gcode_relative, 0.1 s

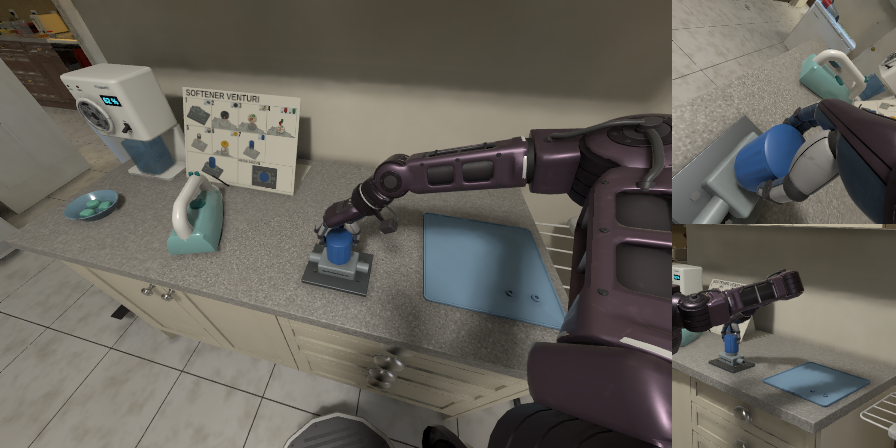R 467 -99 111, 1 -1 -100, 33 94 0, 51, tips 12 6 104, 21 70 105, 6 70 105, -8 33 51, -18 33 46. Base. Camera 129 -21 528, 68 -15 -72, -21 -98 0

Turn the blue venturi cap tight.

G91 G1 X0.2 Y-0.1 Z0.9 A0.2 B-0.2 C-6.3 S37.0
M100 (ring) 0.0 -0.1 -1.1
M100 (little) -0.2 1.1 -2.0
